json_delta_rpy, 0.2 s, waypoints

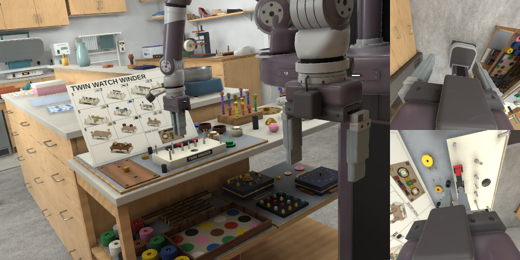R 211 -507 87, 0 0 -100, 2 100 0, 18. L 405 175 195, 0 0 -100, 0 -100 0, 94. Base. Camera 841 469 401, -56 -79 -26, -79 60 -10

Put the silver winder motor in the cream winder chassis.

{"right": {"position": {"x": -49.5, "y": -20.2, "z": -1.1}, "rotation": {"roll": 0.1, "pitch": 0.0, "yaw": 1.5}}, "left": {"position": {"x": -0.1, "y": -0.4, "z": 0.0}, "rotation": {"roll": 0.0, "pitch": -0.1, "yaw": 0.0}}, "base": {"forward": 0.0, "left": 0.1, "turn_left": 0.0}}
